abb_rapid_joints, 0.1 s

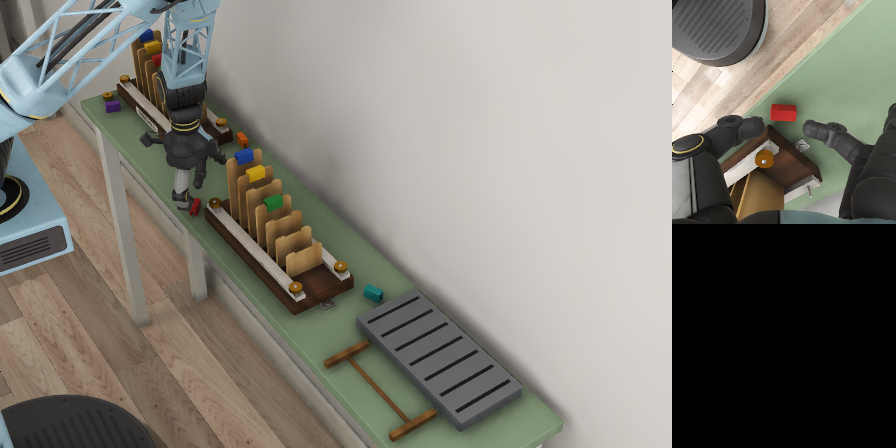R joints 24 47 45 134 -75 32 34, 495 121 46, 0 0 -100, 67 75 0, 44, tips 0 -35 158, 30 125 157, 0 33 160, -30 125 157. Torso joints 569. Base. Camera -60 -1420 1284, 40 66 -63, 86 -51 0
MoveAbsJ [23.7,46.8,44.7,133.8,-74.7,32.0,34.5], vmax, fine, tool0;
g_MoveTo 44.2;
Set_thumb [0.0,-35.0,158.0];
Set_index [30.3,124.7,156.9];
Set_middle [0.0,32.6,160.2];
Set_ring [-30.3,124.9,156.7];
Set_torso [568.8];
Set_base [0.0,0.0,0.0];

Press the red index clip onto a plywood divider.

MoveAbsJ [21.9,47.6,42.7,133.7,-77.7,31.0,37.4], vmax, fine, tool0;
g_MoveTo 40.9;
Set_thumb [0.0,-31.0,158.0];
Set_index [30.3,124.8,156.8];
Set_middle [0.0,30.5,160.2];
Set_ring [-30.3,124.8,156.8];
